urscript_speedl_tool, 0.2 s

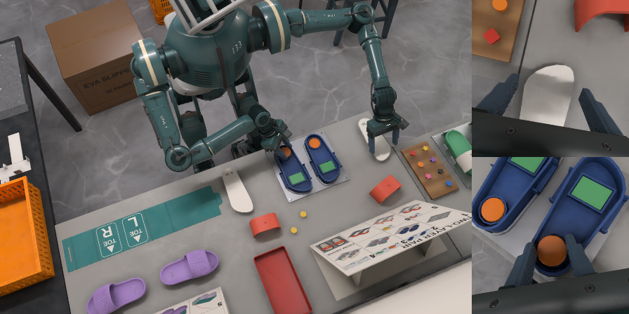R 132 1312 649, 48 85 -22, -41 0 -91, 41. L 491 1319 667, 17 88 -44, -93 0 -37, 85. Base. Camera 1364, -4 90 43, 100 4 0

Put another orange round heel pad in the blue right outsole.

speedl(in_tool([-0.003, -0.002, 0.007, 0.00, 0.00, 0.02]), a=5) # right
rq_move(169) # right
speedl(in_tool([-0.022, 0.001, 0.047, -0.03, 0.00, 0.04]), a=5) # left
rq_move(59) # left
set_base([0.000, 0.000, 0.00])
